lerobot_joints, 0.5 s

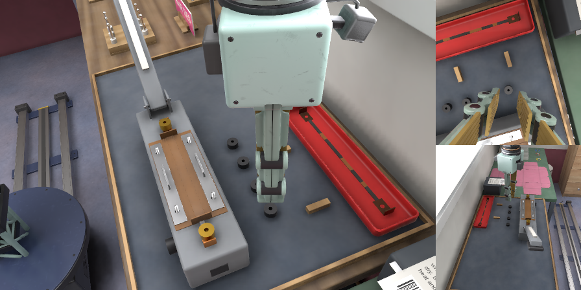R joints 39 49 94 0 38 -14, 685 -523 884, -1 0 -100, -41 -91 0, 34. Torso joints 150. Camera 562 -781 1245, 16 67 -72, 94 -34 -11
{"j1.pos": 38.6, "j2.pos": 49.1, "j3.pos": 93.6, "j4.pos": -0.1, "j5.pos": 37.6, "j6.pos": -14.2, "grip.pos": 19, "t1.pos": 150.0}

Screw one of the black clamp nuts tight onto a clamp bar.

{"j1.pos": 38.7, "j2.pos": 51.5, "j3.pos": 93.9, "j4.pos": -0.2, "j5.pos": 34.8, "j6.pos": 9.9, "grip.pos": 19, "t1.pos": 150.0}
